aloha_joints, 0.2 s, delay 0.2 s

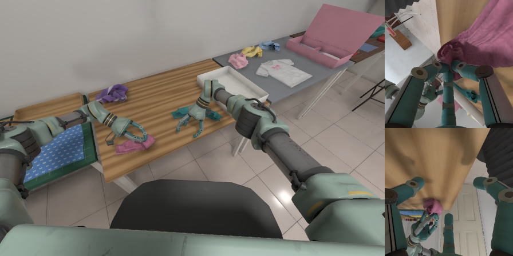R joints 71 -3 -83 26 -101 99 -12, 554 58 837, -34 46 -82, -94 -18 29, 89, tips 0 -53 147, 46 26 146, -46 26 147. L joints 63 51 -89 64 -65 86 46, 484 261 840, -15 -79 -59, 11 58 -80, 2, tips 0 12 146, 5 -4 146, -5 -4 146. Torso joints 397. Base. Head 3 52. Camera 103 6 1425, 62 3 -79, 5 -100 0
[1.096, 0.889, -1.546, 1.124, -1.132, 1.494, 0.807, 0.01, 0.000, 0.012, 0.146, 0.005, -0.004, 0.146, -0.005, -0.004, 0.146, 1.239, -0.060, -1.455, 0.462, -1.756, 1.723, -0.217, 0.63, 0.000, -0.053, 0.147, 0.046, 0.026, 0.146, -0.046, 0.026, 0.147, 0.397, 0.000, 0.000, 0.000, 0.049, 0.900]

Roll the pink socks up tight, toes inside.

[1.014, 0.960, -1.485, 1.161, -1.033, 1.382, 0.866, 0.00, 0.000, 0.002, 0.142, -0.005, 0.003, 0.139, 0.005, 0.003, 0.139, 1.239, -0.060, -1.455, 0.461, -1.756, 1.723, -0.218, 0.63, 0.000, -0.053, 0.147, 0.046, 0.027, 0.146, -0.046, 0.027, 0.147, 0.397, 0.000, 0.000, 0.000, 0.048, 0.900]
